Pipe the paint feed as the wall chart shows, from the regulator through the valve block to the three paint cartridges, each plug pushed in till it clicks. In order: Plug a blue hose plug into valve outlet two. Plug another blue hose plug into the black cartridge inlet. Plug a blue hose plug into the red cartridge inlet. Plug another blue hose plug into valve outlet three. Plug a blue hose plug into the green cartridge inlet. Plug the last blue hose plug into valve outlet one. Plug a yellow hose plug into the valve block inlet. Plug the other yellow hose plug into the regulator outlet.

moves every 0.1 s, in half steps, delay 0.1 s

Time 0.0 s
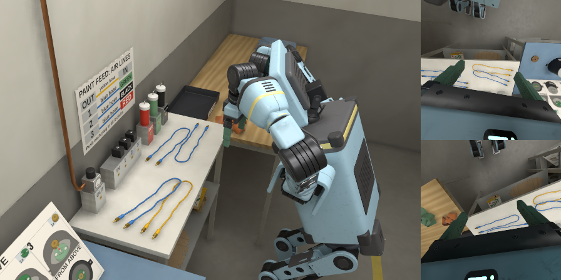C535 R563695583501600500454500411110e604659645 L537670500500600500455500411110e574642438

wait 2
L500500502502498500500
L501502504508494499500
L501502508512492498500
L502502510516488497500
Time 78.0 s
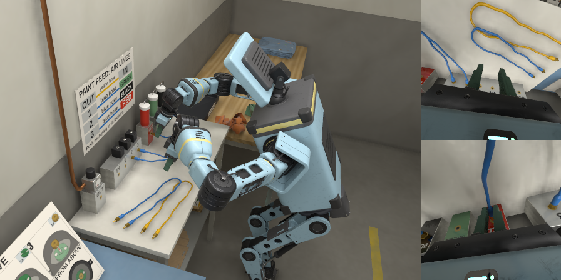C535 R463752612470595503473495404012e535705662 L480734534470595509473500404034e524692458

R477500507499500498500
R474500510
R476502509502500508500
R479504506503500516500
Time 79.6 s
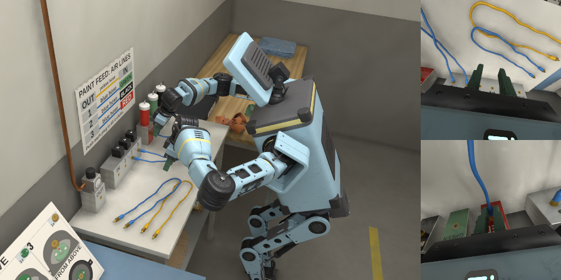C535 R461752612467594504473495404012e535705662 L480734534470595509473500404034e524692458

R504502499499500498518
hold
hold
hold
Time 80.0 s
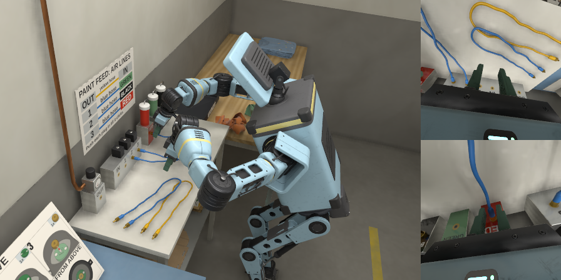C535 R461753612468595504473495404030e535706662 L480734534470595509473500404034e524692458

hold
hold
hold
R494500502499500498500
R488502503
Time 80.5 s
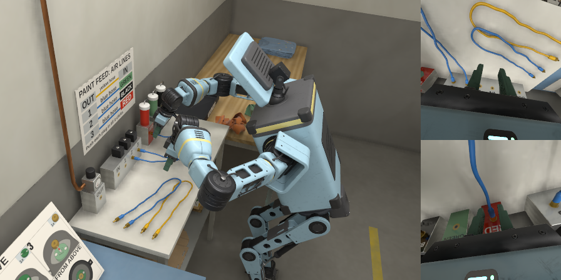C535 R461752612468595504473495404030e535705662 L480734534470595509473500404034e524692458

hold
hold
hold
R500500500500500500504
hold
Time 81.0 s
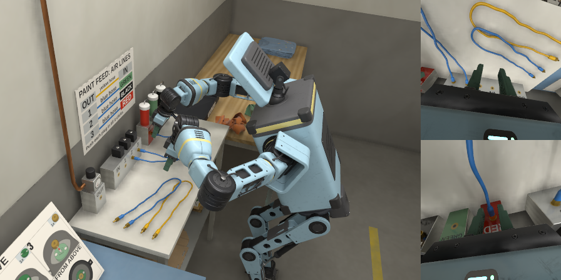C535 R460753613469595504473495404030e535706661 L480734534470595509473500404034e524692458

hold
hold
R500496500
R508480498 L500500500500498500500
R514462492500496500500e504474507 L502500499
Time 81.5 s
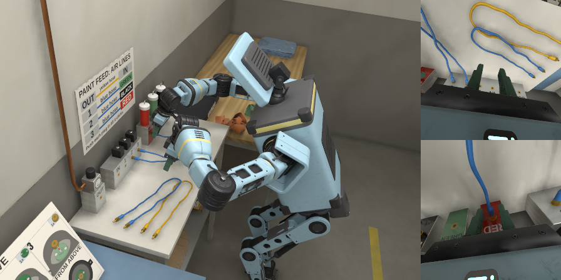C535 R460752612469595504473495404034e535705661 L480734534470595508473500404034e524692458

R523448481500488500500 L511500501500492500500
R532446468502478499500 L519502501500484500500
R537462449502464499500 L530506502501474502500
R540482436502452499500 L536506502501466502500
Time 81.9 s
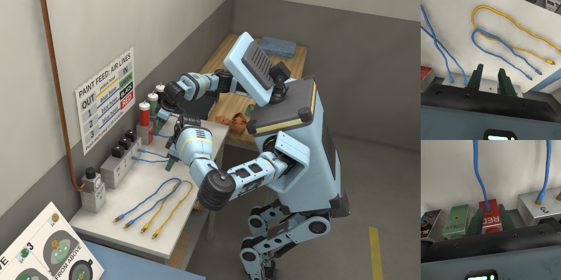C535 R465743608469595501482495402034e536700662 L482735534470595507479500402034e524692458

R542494431504448499500 L540506503500462500500e492484515
R542496431504446499500 L540506503500460500500
R542496431502446499500 L540504503500460500500
R545498433502448499500e495500483 L538506501500462500500
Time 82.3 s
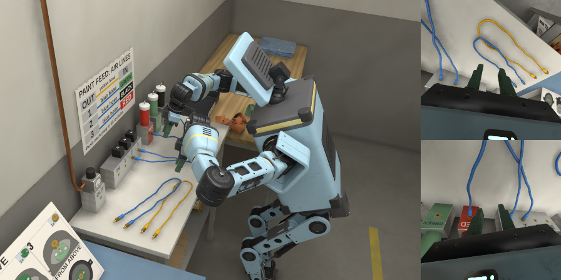C535 R475740592471595490524498403034e535700659 L492736535469595497510500401034e522689462

R547498432502448499500e497496484 L538506501500462500500
R547498434502448501500 L538506501500462500500
R545498439501452502500 L532504501501464502500
R541502448500458500500 L527506500500470500500
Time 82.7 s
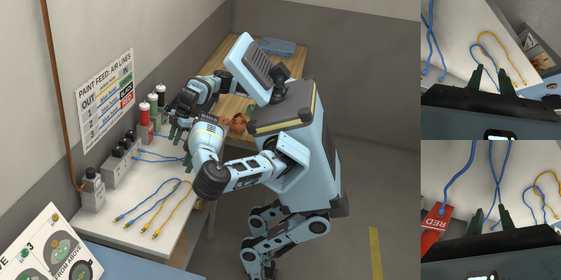C535 R484739580475595482556499417034e534699656 L499737536471595490535500406034e520687465

R530500460502468499500 L521504500500476500500
R523500470502476499500 L515502502500482500500
R512500484500486500500 L508502500
hold
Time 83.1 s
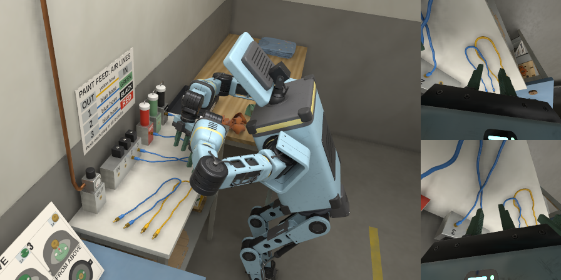C535 R491739570480595477576500435034e533700651 L504738536473595484553500415034e517686468

hold
R500500500
hold
B500502500
B500505500
B500509500
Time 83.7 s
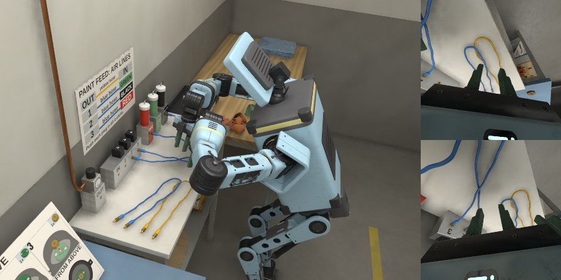C535 R491739570480595476576500435034e533701651 L504738536474595484552500415034e517686467

B500513499
B500517499
L500500500 B499520499
B499522500
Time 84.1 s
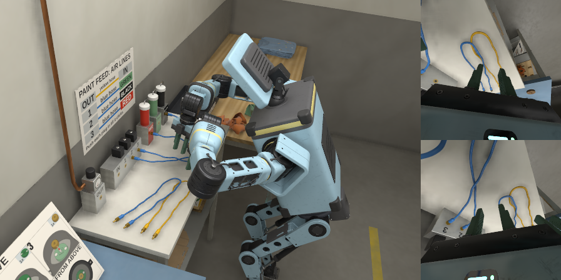C535 R490739565480595476576500435034e532701646 L503738531474595484552500415034e516686463

B500525500
B500528499
B500531499
B500533499
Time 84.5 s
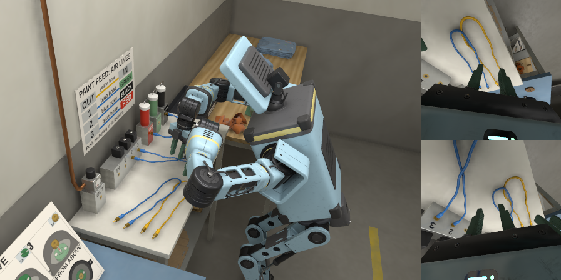C535 R487739553480595476576500435034e528701633 L500738520474595484552500415034e512686449

B500535499
B500536499
B500537499
B499538499
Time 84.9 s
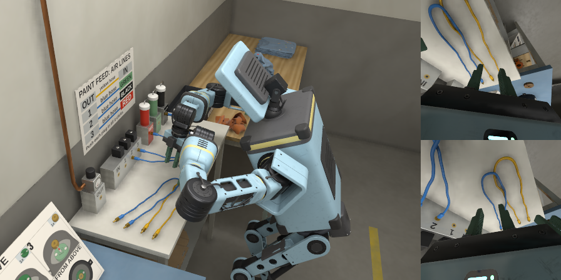C535 R483739541480595477576500435034e525701622 L496738507473595484552500415034e508686438

B499539499
B500540499
B500539499
B500538499
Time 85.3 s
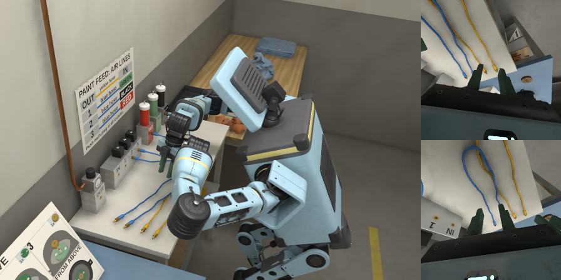C535 R479739525480595477576500435034e521701606 L491738491473595484552500414034e504686423

B500537499
B500536499
B499534499
B499533499
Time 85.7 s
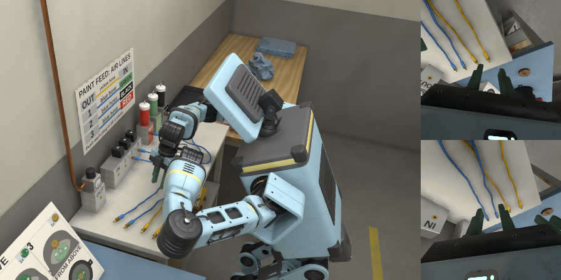C535 R473739508480595477575500434034e516701587 L486738474473595484551500414034e498686404

B500531499
B500528499
B500525499
B500522499
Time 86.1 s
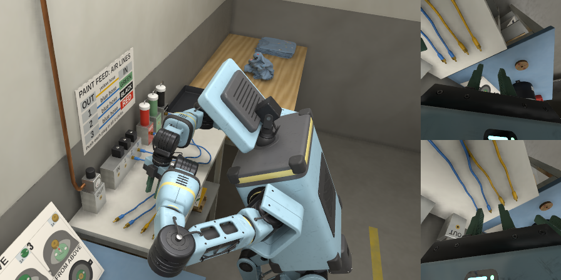C535 R470739496480595477575500434034e513701576 L482738462473595484551500414034e494686392

B500519500
B500516500
B500512500
B500509500
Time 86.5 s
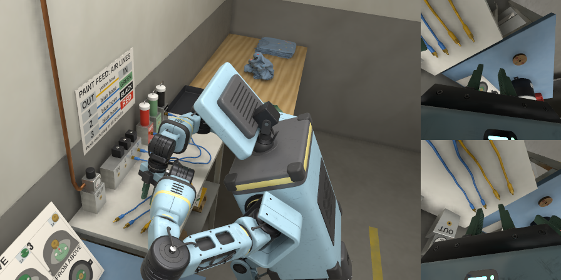C535 R468739489480595477575500434034e511701570 L480738455473595485551500414034e492686387

hold
B500501500
hold
hold
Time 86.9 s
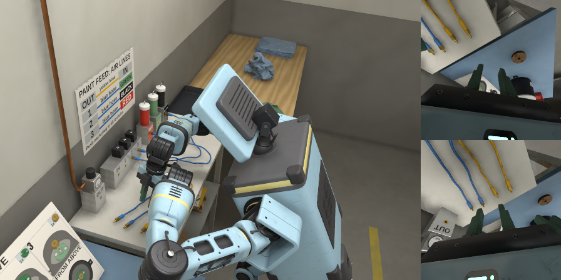C535 R467739487480595477575500434034e510701568 L480738453473595485551500414034e492686384

hold
R481498506 L480500504
R460498513 L460500513
R441504518 L443504518
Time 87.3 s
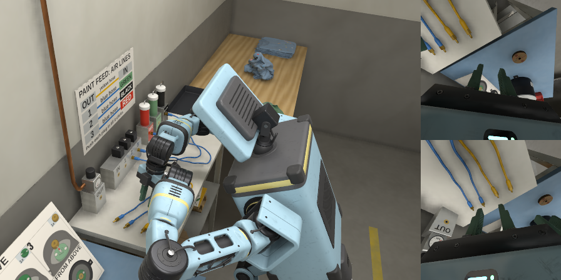C535 R466739487480595477575500434034e510701568 L478738453473595484551500414034e491686385

R429512522 L431510520500498500500
R424524524500498500500 L425520521
R427534521 L429526522e481508527
R447544512 L450522515500500500500
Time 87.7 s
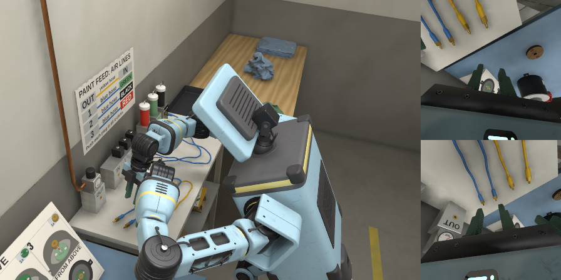C535 R451741492481595477576499435034e510703563 L464740457474595484552500415034e487688389

R470546505 L473512508
R485536500 L490504503
R493524498 L496502501
R497512499
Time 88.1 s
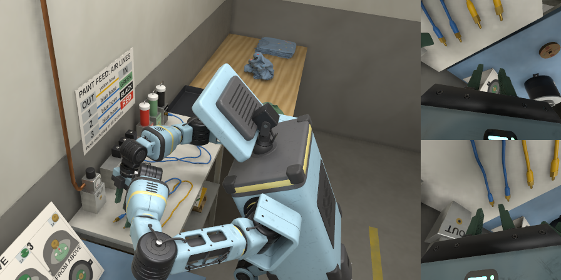C535 R443751493481595477576499435034e509708559 L457744459474595484552500415034e485689392

L500500500
hold
hold
R496516495
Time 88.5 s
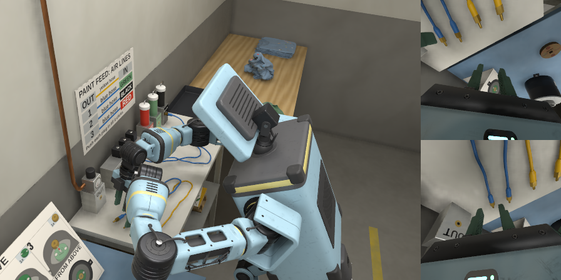C535 R443752493480595477576500435034e509708559 L456744459474595484552500415034e485689392

R495534491e499510490
R495544489
R493542490
R496538493
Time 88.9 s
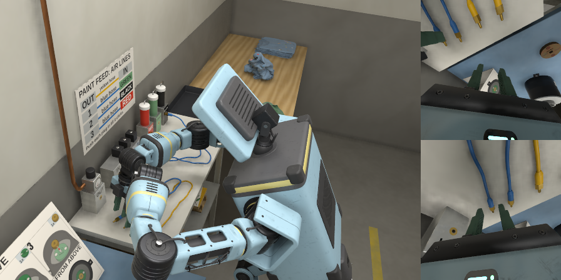C535 R442759491480595477576500435034e509710557 L456744459474595484552500415034e485689392

R499530496
R499520498
R498512501
R498510501
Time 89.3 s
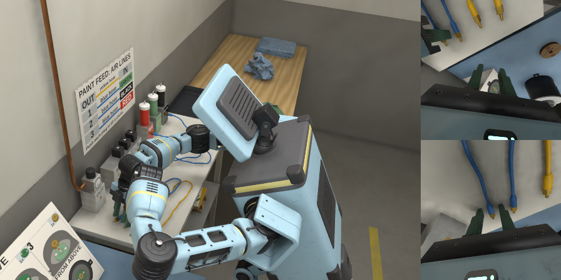C535 R442764491480595476576500435034e509714555 L457744459474595484552500415034e485689392

hold
hold
R500504500501500502466
R500500500
hold
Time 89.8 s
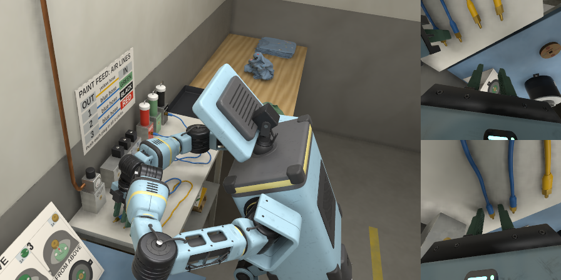C535 R442764490480595476576500435017e509714556 L457744459474595484552500415034e485689392

R497500503
hold
R500496500
R501486502
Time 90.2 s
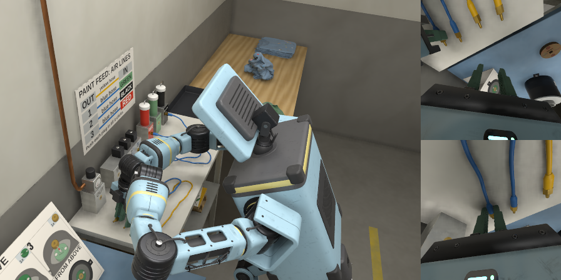C535 R442764491480595477576500435013e509714556 L456744459474595484552500415034e485689392

R500472506499502498500 L499500503500498500500
R503464524497512499500 L497502518500496500500
R505464544497522499500 L495506537500494500500
R507470571494532495500e510484572 L493508559500492500500
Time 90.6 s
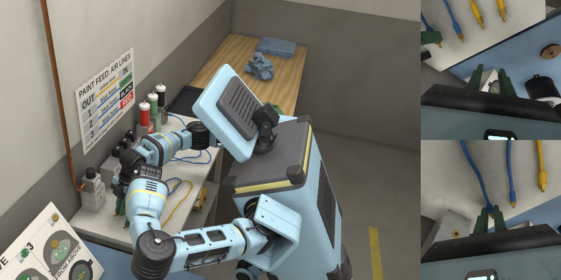C535 R442757496478595477570499429013e509711561 L456744463474595483554500416034e483689396

R508476587492538494500e513488582 L493510571500490500500
R509480596492542494500e518492584 L491510578500488500500
R510482593492542496500 L491512578500488500500
R509482583492538496500 L491516566501490502500
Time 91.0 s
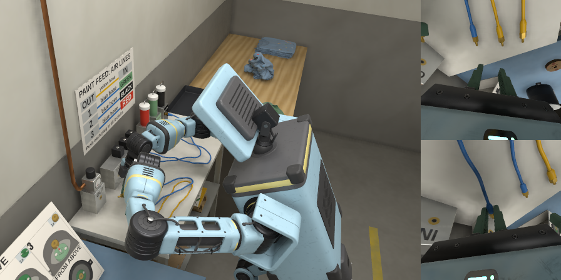C535 R444752515475594479545492411013e513709579 L454747479476595481561499421034e477689413

R508484573494534495500 L492520549501492502500e489504552
R507488556497526497500 L493520525e494504529
R504490541497518499500 L497518509e497506511
R502498520499510498500 L498512501502500499500
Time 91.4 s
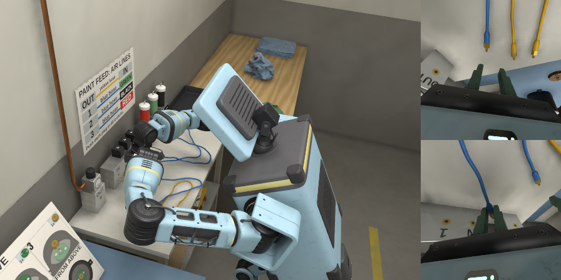C535 R445750527473594481527489405013e516708588 L452750486476595480564499423034e475689421

R500498506
hold
hold
hold
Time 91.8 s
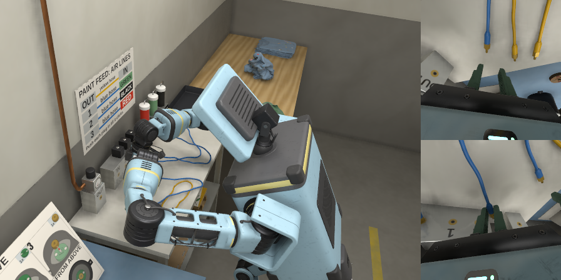C535 R445750529473594482525488404013e517708589 L452751486476595480564500423034e475690421

L507504517
L517510534
L523516545
L521522548
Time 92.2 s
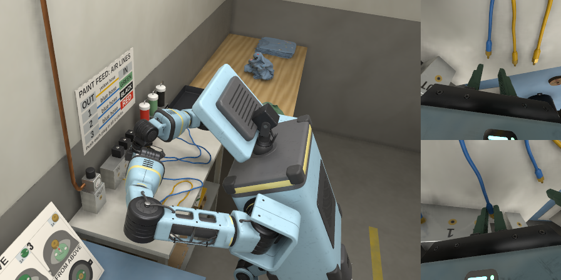C535 R445750529473594482525489404013e517708589 L455753492476595480564500423034e474691426

L512534532
L502544512
L497540499e497516505
L497532499e499510503
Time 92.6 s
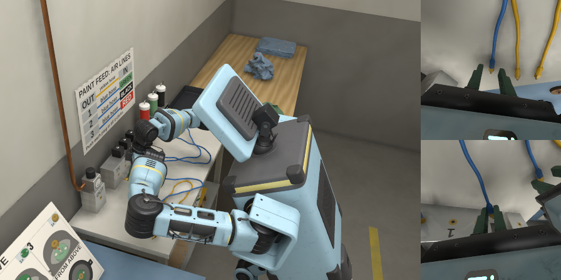C535 R445750529473594482525488404013e517708589 L456760496477595480564500423034e474695431

L499520498
L500514500
hold
hold
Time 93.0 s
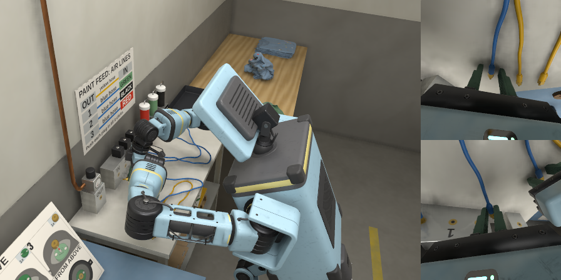C535 R446750529473594482525488404013e517708589 L456764496476595480564500423034e473696431

hold
hold
L500502500500500500466
L500500500
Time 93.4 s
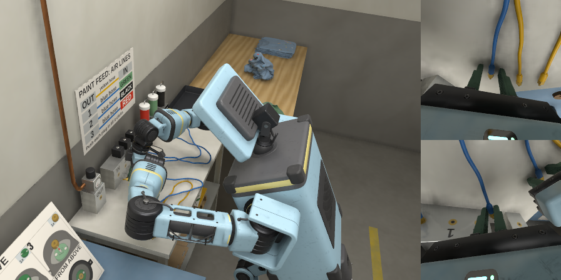C535 R446750529473594482525488404013e517708589 L456764496476595481564501423024e473697431

hold
hold
hold
L500496500
R501498504 L500478500
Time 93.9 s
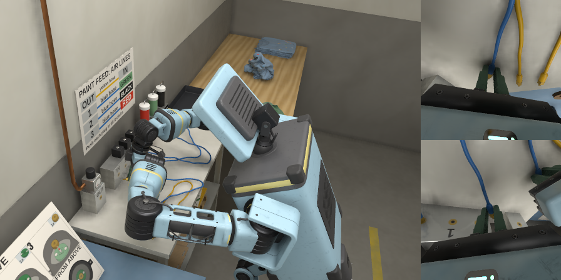C535 R445750529473594482525488404013e517708589 L456764496476595481564500423014e473697431

R501494510500502500500 L501456504500504500500
R505486530500504500500 L504438513500508500500
R510476551500508500500 L507432523500512500500
R514468573500510500500 L510436532500520500500e508462518
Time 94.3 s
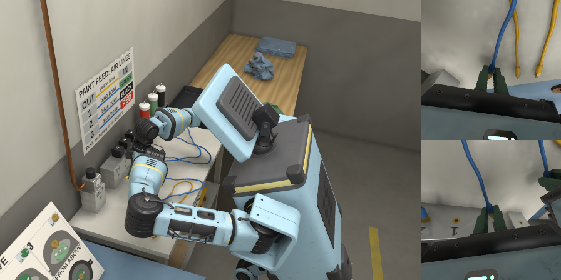C535 R446748532472594482523489403013e518708592 L456756497476595481562501422014e474693431

R519462588502512499500e536478556 L510444539500524500500
R523460595502514499500e541476558 L509450541500524500500
R523464595502514499500e545480557 L509454541500524500500
R524472597502514499500 L507462542503526501500
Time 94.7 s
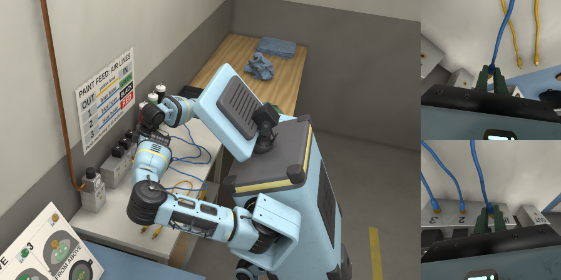C535 R450740550471594485515489402013e525704603 L458743505473595486549501413014e475685436

R527474599502514499500 L505466542503526501500
R528480598502514499500 L504472545502526499500
R531486599502514499500 L504480545500526500500
R533494599502514499500e556496545 L502488546503526501500
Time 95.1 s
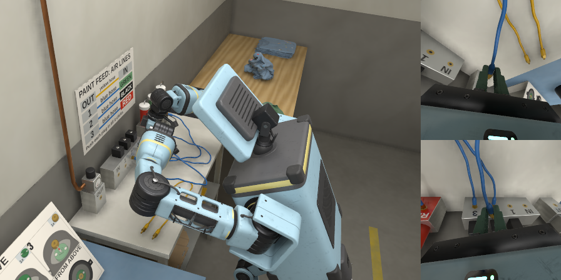C535 R455735571469595490504491401013e536702615 L460735514470595493531502405014e477683441

R535502598502514499500e557500543 L500496546503528501500
R537508597502514499500e556504539 L497506545502528499500
R538514595502514499500e562508537 L496514547502526499500
R539520597502514499500 L494520548502526499500
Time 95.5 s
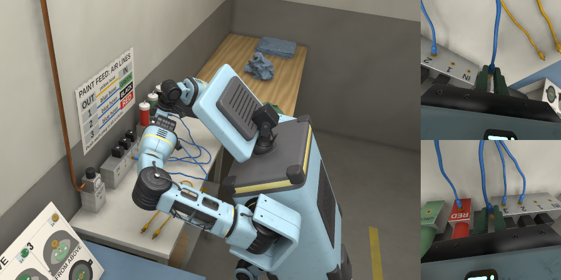C535 R464735595469595495492492401013e551703626 L459735525469595501508503400014e477684449

R539526592502514499500 L494526548502526499500
R541534590504514499500 L492534547502524499500
R543534589504514499500 L490536547502524499500
R541538586502514499500 L490538547500524500500
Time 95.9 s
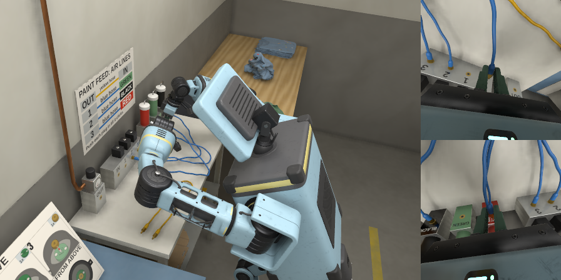C535 R472741615469595500482494402013e564707632 L457741536470595508489505401014e478690455

R533538580502512499500e548510514 L485540547502524499500
R511536563502508499500e521504506 L473536540502518499500
R487532544500506500500 L463530530502510499500
R476522524 L466524519
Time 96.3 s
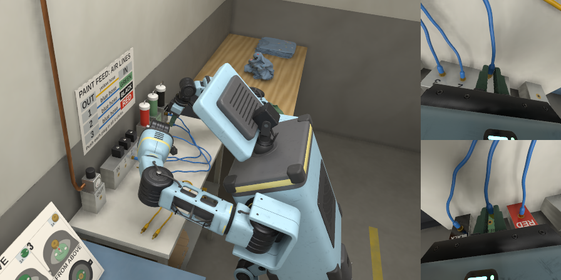C535 R478748630469595503475495403013e570708634 L454748544472595512475505403014e478694461

R479512513 L474512512501502502500
R489506505 L487506504
hold
hold
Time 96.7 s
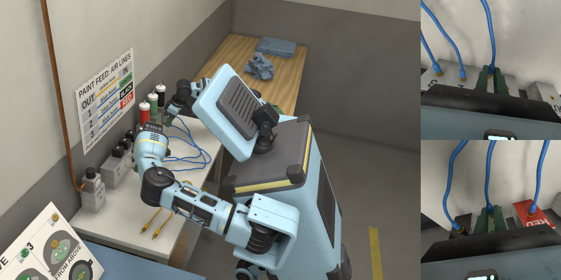C535 R473752633469595503473495404013e566709633 L448752547471595513473505404014e479697464

hold
hold
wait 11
R489500504 L483500507e505496511
R477500507500502500500 L467500515
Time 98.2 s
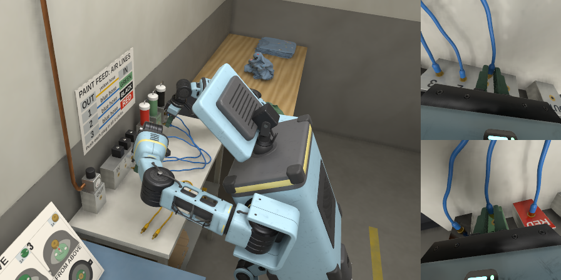C535 R474752633469595503473495404013e567709633 L448752547471595513473505404014e479697464

R475500508 L468500512
R481500506 L480500508
R484500503 L485498505
R484500503 L487498504
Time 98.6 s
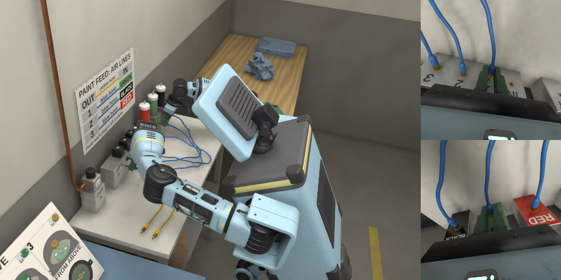C535 R469752635469595503472494404013e562709631 L442752549471595513474505404014e481698468

R483498505500500500500 L483500505499500498500
R481498506499500498500 L477498507499500498500
R479498507499500498500 L475498508501500497500
R475498508 L473498508
